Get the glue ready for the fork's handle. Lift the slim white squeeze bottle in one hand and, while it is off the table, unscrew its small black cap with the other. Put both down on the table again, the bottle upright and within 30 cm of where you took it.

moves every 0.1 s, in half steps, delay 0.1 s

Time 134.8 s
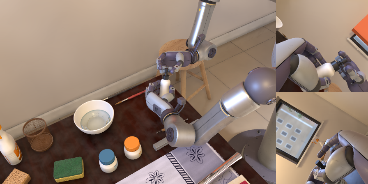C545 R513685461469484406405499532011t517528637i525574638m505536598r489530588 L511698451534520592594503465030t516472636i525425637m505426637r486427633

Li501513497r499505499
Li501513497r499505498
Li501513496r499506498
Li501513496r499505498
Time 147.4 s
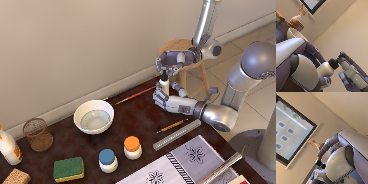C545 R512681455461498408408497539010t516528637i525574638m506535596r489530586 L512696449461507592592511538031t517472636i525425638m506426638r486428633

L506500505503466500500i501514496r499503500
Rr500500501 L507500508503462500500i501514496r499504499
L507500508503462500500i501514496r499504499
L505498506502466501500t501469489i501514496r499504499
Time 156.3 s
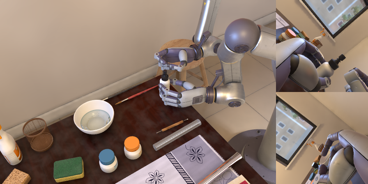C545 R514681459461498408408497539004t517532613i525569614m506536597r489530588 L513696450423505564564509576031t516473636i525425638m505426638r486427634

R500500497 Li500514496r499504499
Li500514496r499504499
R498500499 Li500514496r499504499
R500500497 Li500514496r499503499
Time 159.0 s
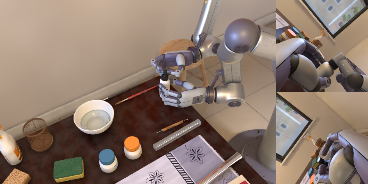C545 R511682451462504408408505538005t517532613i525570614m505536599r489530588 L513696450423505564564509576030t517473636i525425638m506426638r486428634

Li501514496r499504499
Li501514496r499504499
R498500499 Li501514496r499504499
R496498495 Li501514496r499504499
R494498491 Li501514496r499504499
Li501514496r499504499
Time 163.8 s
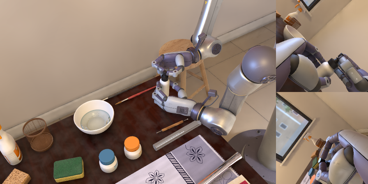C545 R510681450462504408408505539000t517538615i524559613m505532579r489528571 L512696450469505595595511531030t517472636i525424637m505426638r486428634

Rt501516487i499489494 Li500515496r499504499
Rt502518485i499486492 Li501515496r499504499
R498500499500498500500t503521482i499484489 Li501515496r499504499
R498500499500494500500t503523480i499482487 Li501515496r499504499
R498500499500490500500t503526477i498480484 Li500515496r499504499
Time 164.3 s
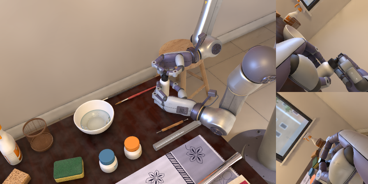C545 R510681450462504407408506538000t517538615i524559613m505532579r489528571 L512696450468505595594511531030t517472636i525424637m506426638r486428634

R498500499500486500500 Li500515496r499505499
R498500499500480500500i498480485 Li500515496r499505499
R498498499500474500500t503526476 Li501515496r499505499
R498498499500470500500 Lt499470490i501515496r499505498
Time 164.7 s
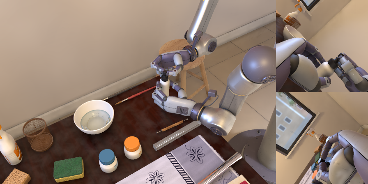C545 R510681450474504404404506527000t517539616i524559612m506532579r489528571 L512696450468505595594511531030t517472636i525424637m505426638r486428634

R498500499502468501500 Li501515496r499505498
R498500499503468500500 Li501515496r499505498
R498500499501470498500t504526474i499481487 Li501514496r499504499
R498500499500480500500 Li501514496r499504499
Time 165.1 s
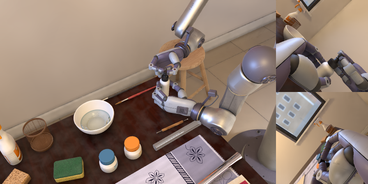C545 R511681450496505400400506504000t516539617i524559612m506532579r489528571 L512696450468504595594511531030t517472636i525425637m505426638r486428634

Li501514496r499504499
Li501514496r499504499
Li501514496r499504499
R500500497500498500500t504526472i499482488 Li501514496r499504499
R500500497500494500500 L499500502498514499500i501514496r499505499
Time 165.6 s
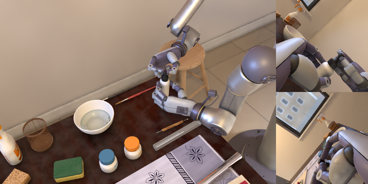C545 R511681450502505400400506499000t517539617i524559612m506532579r489528571 L512696450468505595594511531030t517472636i525425637m506426638r486428634

R500500497500490500500 L494500501497528500500i501514496r499505499
R500500497500488500500 L493500500499536502500i501514496r499505499
R500500497500488500500i499483491 L494500501499538502500i501514496r499505498
R500500497500492500500 L497502500497526500500i501514496r499505498
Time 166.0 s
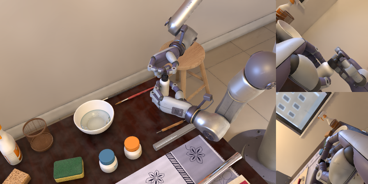C545 R511681450507505400400506493000t517539617i524558611m506532579r489528571 L511696450485505599598511515030t516472636i525425637m505426638r486428634

Rt504526471i499484493 L500502500497512500500i501514497r499505498
R500498497499498502500 L502500501i501514497r499504499
Li501514496r499504499
Rt504527473i499486494 Li501514496r499504499
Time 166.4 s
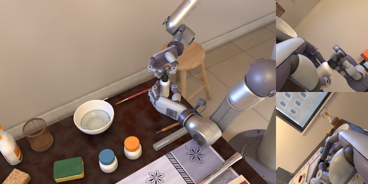C545 R511682450511506401401506490000t517539617i524557611m506532579r489528571 L511696450497505600599512503030t516472636i525425637m506426638r486428634

Rt502514490i500494498 Li501514496r499505499
Rt500499500i500501500 Li501514496r499505499
Li501514496r499505498
Rt500498500i500502500 Li501514496r499505498
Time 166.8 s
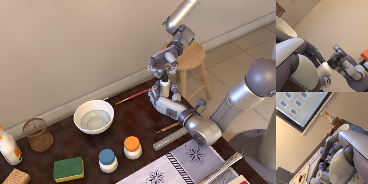C545 R511682450511506401401506489000t517538617i524558611m505532579r489528571 L511696450497505600599511503030t516472636i525425637m506426638r486428634

Rt500497500i500503500 Li501514496r499505498
Rt500496500i501505501 Li501514496r499504499
Rt500492499i501509502m500501509r500501508 Li501514496r499504499
Rt501493498i501508502m500502510r500501511 Li501514496r499504499
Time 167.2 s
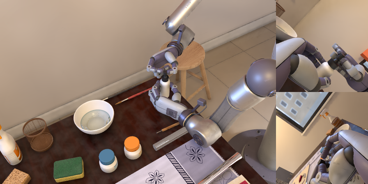C545 R511682449511505401401506489000t516535617i524562612m506532579r489528571 L511696450497505600599511502030t516472636i525425637m506426638r486428634

Rt501495497m500502510r500501512 Li501513496r499504499
Rt500501497i500503501m500503510r500502510 Li501513496r499504499
Rt500503498m500502509 Li501513497r499504499
Rm500502507r500502504 Li501513497r499505499
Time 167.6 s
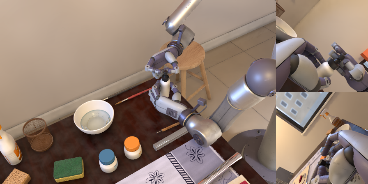C545 R511681449511505401401506489006t517530613i525569614m505535593r489529585 L511696450497506600599512503030t516473636i525425637m506426638r486428634

Rm500501504r500501502 Li501513497r499505499
Li501514496r499505499
Ri500501500 Li501514496r499505498
R502500501501506498500t500499500 L502498501500492500500i501513496r499505498
R502500501502516494500 L504498501501482498500i501513496r499505498
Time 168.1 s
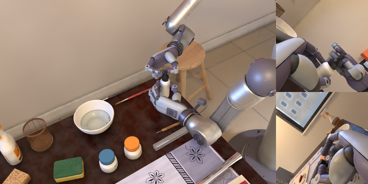C545 R511682449510505401401506490005t517532613i525570614m506536598r489531588 L511696450496506600599512504030t516473636i525425637m505426638r486428633

R500498503503524492500 L506500502503474500500i501513496r499504499
R503500502504528491500 L506500502502466501500i501513497r499504499
R503500502505530489500 L506500505501464498500i501513497r499504499
R503502502505530489500 L506500505501464498500i501513497r499504499
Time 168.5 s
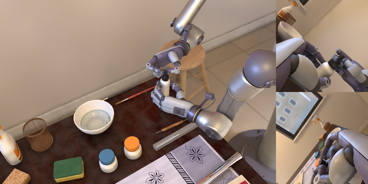C545 R511682450493508401401512508006t517531613i525571614m506536598r489531588 L512696450474505597596511525030t516472636i525425637m505426638r486428633

R503500502504528491500 L506500505501462498500t501470489i501513496r499504499
R503500502504526491500 L506500505503464500500i501513496r499504499
R502498501503524492500 L505500506503464500500i501513496r499504499
R502500501502520494500 L505502506501464498500i501513497r499504499
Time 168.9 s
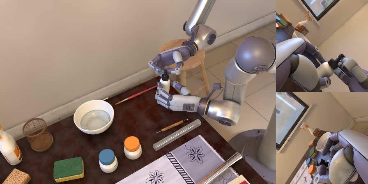C545 R511682450473513405406519529006t517531613i525571614m506536598r489531588 L512696450449504586586510551030t516473636i525425637m506426638r486428633

R500500503502512497500 L504500508500462500500i501513497r499504499
R500500500 L504500508502462501500i501513497r499504499
L504500508503464500500i501514496r499504499
L504500508503464500500t501470490i501514496r499504499
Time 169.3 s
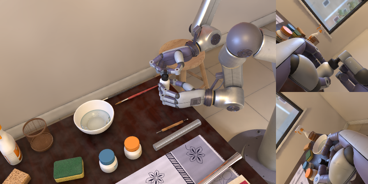C545 R511682451466515407409521536006t517531613i525571614m506536598r489531588 L513696450427505568568510573030t516472636i525425637m505426638r486428633

L503500510503466500500i501513496r499504499
L501500508503468500500i501513497r499504499
L501500506502478501500i501513497r499504499
Li501513497r499504499
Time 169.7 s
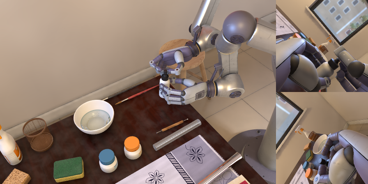C545 R511682451466515407409520536006t517531613i525571614m505536598r489531588 L513696451413504549549509587030t516472636i525425637m506426638r486428633

Li501514496r499504499
Li501514496r499504499
Rt500501500i500499500 Li501513496r499504499
R500500497t501502499i500498499 Li501513496r499504499
R499500494t500501500i500499500 Li501513496r498504499
R499502494t500505500i499495500 Li501513497r498504499
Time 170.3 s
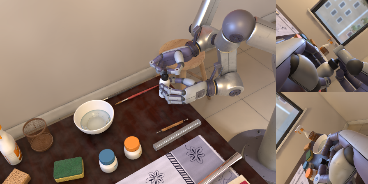C545 R511682451466515407409520536005t517532613i525570614m505536598r489531588 L513696451412504547547509588030t516472636i525425637m506426638r486428633

Li501513497r498504499
Ri500495500 Li501513497r498504499
Rt500502500i499495500 L500498500i501514496r498504499
Rt500502500i500495500 Li501514496r498504499
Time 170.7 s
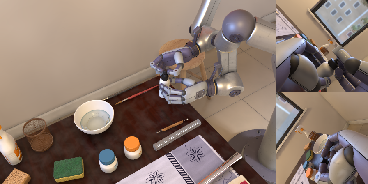C545 R510682450466515407409520536000t517536613i524565614m505536598r489531588 L513696451412504547547509588030t516472636i525425637m506426638r486428633

Rt500502500i499495500 Li501513496r498504499
R501500498t501505497i500494496m500500499r500499499 Li501513496r498504499
Rt502514492i499487489m500498495r500498495 Li501513496r498504499
Rt503517490i499486487 Li501513497r498504499
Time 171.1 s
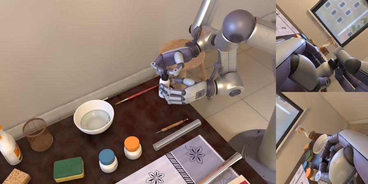C545 R510682450466515407409520536000t517537613i524561614m506536598r489531588 L513696451412504547547509588030t516472636i525425637m506426638r486428633

Ri499487489m500498495r500499495 L500500500i501513497r498504499
Rt502514492i499488493m500498495r500499495 Lt502470490i501513497r498504499
Rt501511494i499490495m500498495r500499495 Li501514497r498504499
Rm500498495r500499495 Li501514496r498504499
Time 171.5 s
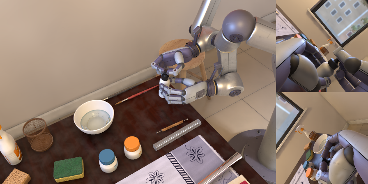C545 R511682450467515407409520536000t517539613i524560612m506534592r489529582 L513696451412504547548509588030t516472636i525425637m505426638r486428633

Rt502511493i499489493m500499495r500499495 Li501514496r498504499
Rm500499495r500499495 Li501514496r498504499
Rm500499495r500500495 L500500500500502500500i501514496r498504499
Rm500499495r500500496 L500500500500506500500i501514496r498504499
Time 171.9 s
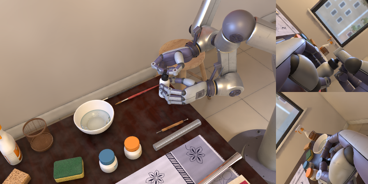C545 R511682450467515407409521536000t517539613i524560614m506532586r489527575 L513696451412504547547509588030t516472636i525425637m506426638r486428633

L498498499498508499500i501514496r498504499
Rm500501497r500500498 L498498499498510499500i501514496r498504499
L500500500500510500500i501513496r498504499
L500500497499510502500i501513496r498504499
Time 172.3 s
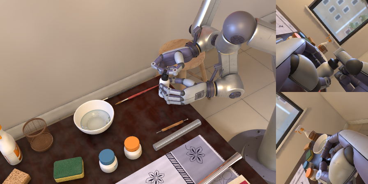C545 R511682450466515407409521536000t517539613i524560613m506531581r489527571 L513696451415504552552509585030t516472636i525425637m506426638r486428633

L500500497499510502500i501514496r498504499
L498498499500512500500i501514497r498504499
L498498499498512499500i501514497r498504499
L498500499498510499500i501514497r498504499
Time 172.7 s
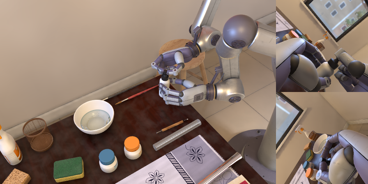C545 R511682450466515407409521536000t517539614i524560613m506532579r489527570 L512696451419504559559509580030t517472636i525425637m506426638r486428633

Rt501513491m500500499 L500500500500510500500i501514496r498504499
Rt501512492i499490495 L500500500499510502500i501514496r498504499
Ri499490494 L498500499499510502500i501514496r498504499
Rt502515489i499488492 L498498499500510500500i501514496r498504499
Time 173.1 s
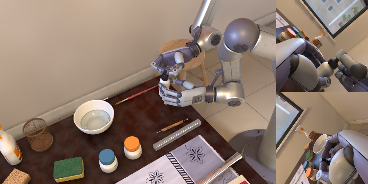C545 R511682450466515407409521536000t517539614i524560613m505532579r489527570 L513696451424504565565509576030t517472636i525425638m506426638r486428633

Rt503517487i499485490 L498498499498512499500i501514496r498504499
Rt504520485i499483488 L498498499497512500500i501514496r498504499
Rt504522483i499481486 L498500499499510502500i501513496r498504499
Rt504524480i498480484 L498500499500510500500i501514496r498504499
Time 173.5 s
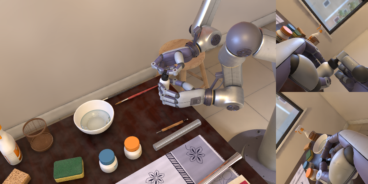C545 R511682450466515407409521536000t517539614i524560613m505532579r489527570 L512696451430504571571510570030t517472636i525425637m506426638r486428633

L498498499498510499500i501514496r498504499
Rt504521483i499483487m500500499r500500499 L500498497498510499500i501513497r498504499
L500500500500510500500i501513497r498504499
Rt504523480i499481485 L498500499499512502500i501513497r498504499
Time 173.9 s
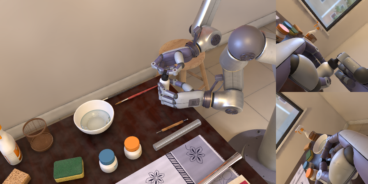C545 R511682450466515407409520536000t517540614i524559613m506532578r489527570 L512696451435505576576510565030t517472636i525425637m505426638r486428633

Rt504525479i498480484 Li501514496r498504499
Li501514496r498504499
Rt504523480i499481485 Li501514496r498504499
Rt504524479i498480484 Li501514496r498503499
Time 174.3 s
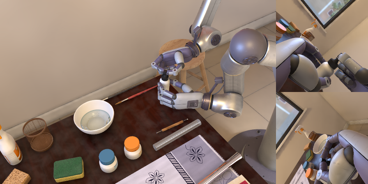C545 R511682450466515407409520536000t516540614i524560613m506532578r489527570 L512696451438505579579510561030t517472636i525425637m506426638r486428633

Rt504524478 L502498501500502500500i501513496r498503499
L500498500500508500500t500469489i501513496r498503499
Rr500500501 L496498499498516499500i501514496r498503499
L496500499497522500500t500470490i501514497r498503499
